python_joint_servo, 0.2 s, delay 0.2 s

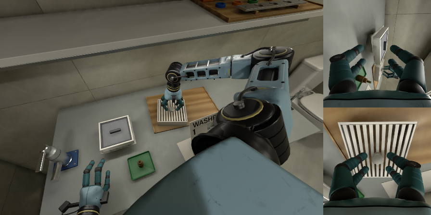R joints 49 87 -72 110 -100 70 -20, 377 -417 85, 0 0 -100, -71 -70 0, 41, tips 19 -29 131, 19 29 131, -19 29 132, -19 -29 131. L joints -41 4 -21 128 -150 25 -45, 361 16 103, 75 -56 -35, 28 -21 94, 56, tips 19 35 131, 19 -36 131, -19 -36 131, -19 35 131. Torso joints 811. Base. Head -46 52. Camera 104 -56 645, 43 -44 -79, -72 -70 0
right.servo_j([0.855, 1.512, -1.254, 1.914, -1.750, 1.214, -0.349])
right.gripper.move(0.041)
right.move_thumb(0.019, -0.029, 0.131)
right.move_index(0.019, 0.029, 0.131)
right.move_middle(-0.019, 0.029, 0.132)
right.move_ring(-0.019, -0.029, 0.131)
left.servo_j([-0.722, 0.064, -0.371, 2.242, -2.611, 0.443, -0.784])
left.gripper.move(0.056)
left.move_thumb(0.019, 0.035, 0.131)
left.move_index(0.019, -0.036, 0.131)
left.move_middle(-0.019, -0.036, 0.131)
left.move_ring(-0.019, 0.035, 0.131)
torso.move(0.811)
base.move(0.000, 0.000, 0.000)
head.move(-0.801, 0.902)

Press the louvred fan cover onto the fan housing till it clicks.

right.servo_j([0.829, 1.488, -1.271, 1.889, -1.776, 1.175, -0.345])
right.gripper.move(0.025)
right.move_thumb(0.019, -0.020, 0.131)
right.move_index(0.019, 0.019, 0.131)
right.move_middle(-0.019, 0.019, 0.132)
right.move_ring(-0.019, -0.021, 0.131)
left.move_thumb(0.019, 0.035, 0.130)
left.move_ring(-0.019, 0.036, 0.131)
